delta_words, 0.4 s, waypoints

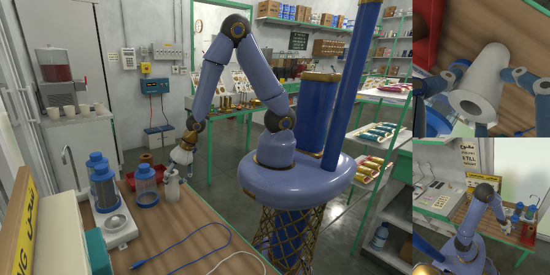R -132 462 718, -39 92 -1, 49 20 -85, 57, tips 0 -36 147, 31 18 146, -33 19 147. Base. Camera 559, 0 37 93, 100 -1 0

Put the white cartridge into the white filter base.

R up 14 close 20t500528488i467480482m536479482 B500500500
